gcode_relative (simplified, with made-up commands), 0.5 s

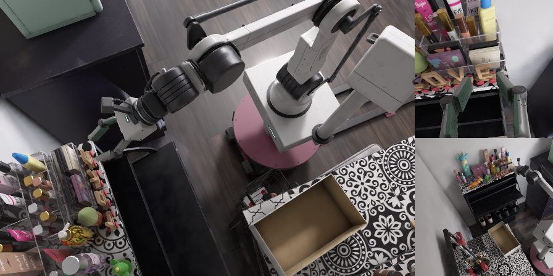R 738 119 1273, 82 -1 -57, -1 -100 0, 41. Camera 606 435 2118, -12 -27 -96, -92 40 0

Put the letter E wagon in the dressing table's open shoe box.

G91 G1 X25.9 Y-0.5 Z-7.5
